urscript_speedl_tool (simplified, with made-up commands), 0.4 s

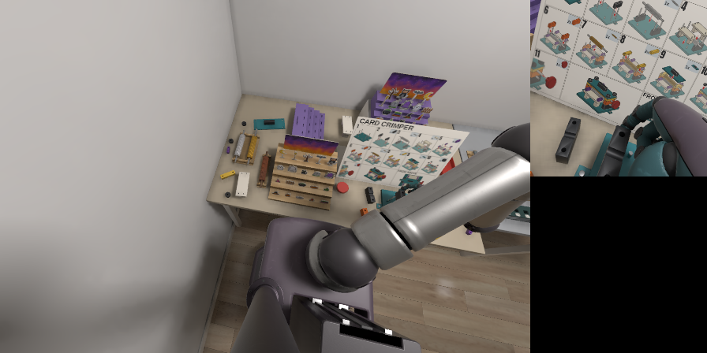R 553 760 258, -36 93 6, 20 2 98, 45, tips 14 5 124, 15 87 125, 6 45 63, -11 42 56, -22 41 51. Base. Camera 881, 0 90 43, 100 0 0

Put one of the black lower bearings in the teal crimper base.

speedl(in_tool([-0.004, 0.001, 0.009, 0.00, 0.00, 0.00]), a=5)
rq_move(174)
set_thumb([0.000, 0.000, 0.000])
set_index([0.000, 0.000, 0.000])
set_middle([0.000, 0.000, 0.000])
set_ring([0.000, 0.000, 0.000])
set_little([0.000, 0.000, 0.000])
set_base([0.000, 0.000, 0.000])
